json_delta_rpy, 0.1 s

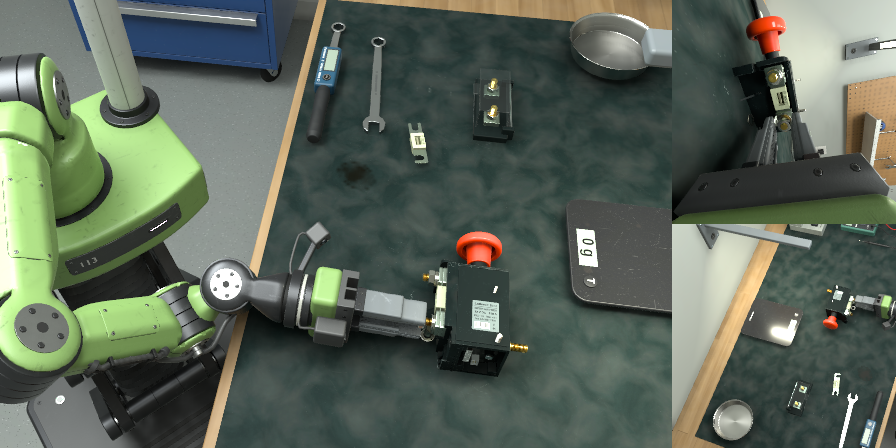R 484 256 953, 71 70 -8, 7 4 100, 24. Camera 739 -54 1672, -47 36 -80, 60 80 0

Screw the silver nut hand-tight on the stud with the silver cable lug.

{"arm": {"position": {"x": 0.3, "y": -0.2, "z": -0.1}}}
